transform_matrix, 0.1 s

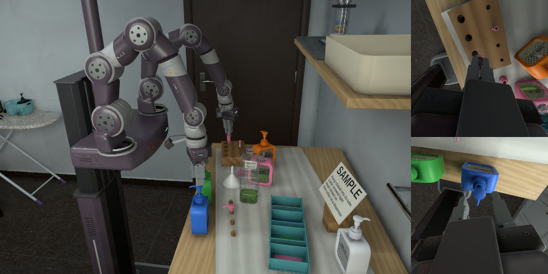R 329 -187 206, 1 0 -100, 42 -91 0, 45. L 379 334 168, 8 16 -98, 92 -39 1, 7. Base. Camera 518 -1069 742, -16 90 -40, 99 17 -3
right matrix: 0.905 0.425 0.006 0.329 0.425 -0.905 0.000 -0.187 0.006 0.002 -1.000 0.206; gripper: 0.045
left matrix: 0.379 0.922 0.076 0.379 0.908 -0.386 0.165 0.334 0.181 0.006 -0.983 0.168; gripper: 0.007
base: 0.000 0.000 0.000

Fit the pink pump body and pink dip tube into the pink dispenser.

right matrix: 0.905 0.425 0.005 0.331 0.425 -0.905 -0.001 -0.187 0.004 0.003 -1.000 0.196
left matrix: 0.379 0.923 0.071 0.407 0.908 -0.385 0.165 0.360 0.179 0.002 -0.984 0.190; gripper: 0.000
